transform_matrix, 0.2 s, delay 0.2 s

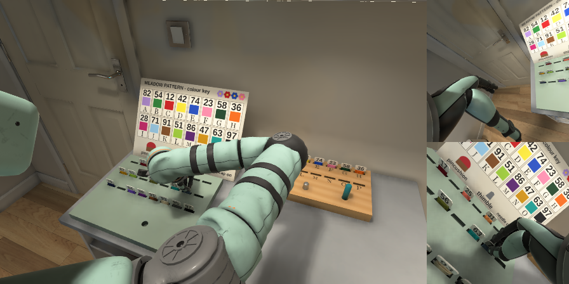R 517 -233 46, 0 0 -100, 83 -56 0, 0, tips 13 32 104, 20 44 106, 6 44 105. L 446 124 344, 0 0 -100, -98 -19 0, 81, tips 13 10 103, 18 -89 104, 3 -90 105. Base. Camera -72 -242 639, 80 -12 -59, -18 -98 -5
right matrix: 0.561 0.828 0.001 0.517 0.828 -0.561 -0.002 -0.233 -0.001 0.002 -1.000 0.046; gripper: 0.000; thumb: 0.013 0.032 0.104; index: 0.020 0.044 0.106; middle: 0.006 0.044 0.105
left matrix: 0.187 -0.982 0.001 0.446 -0.982 -0.187 0.005 0.124 -0.004 -0.001 -1.000 0.344; gripper: 0.081; thumb: 0.013 0.010 0.103; index: 0.018 -0.089 0.104; middle: 0.003 -0.090 0.105
base: 0.000 0.000 0.000

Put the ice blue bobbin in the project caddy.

right matrix: 0.561 0.827 0.001 0.518 0.827 -0.561 -0.002 -0.233 -0.001 0.002 -1.000 0.056; gripper: 0.001; thumb: 0.015 0.048 0.097; index: 0.018 0.036 0.102; middle: 0.005 0.036 0.101
left matrix: 0.187 -0.982 0.000 0.447 -0.982 -0.187 0.005 0.124 -0.005 -0.001 -1.000 0.344
